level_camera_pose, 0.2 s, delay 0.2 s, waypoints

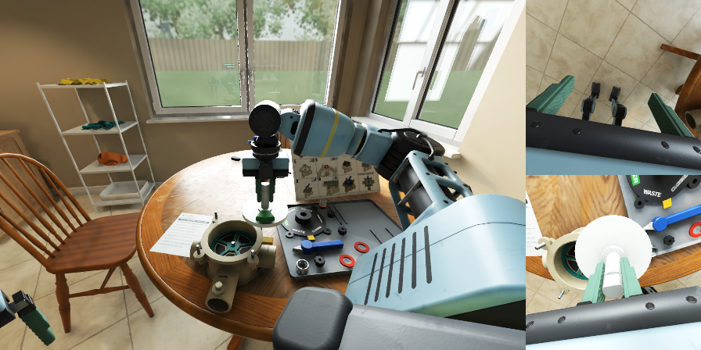R 6 300 460, 0 100 1, 100 0 1, 22. L -350 341 108, 0 100 0, 56 0 83, 110. Base. Head -56 27. Camera 1269, 0 45 89, 100 0 0
R502575365500600501600500501022 L412585277500600500556500583110 B500500500 E500500

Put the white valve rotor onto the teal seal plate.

R482576356499600501599501489000 B499500500 E500499
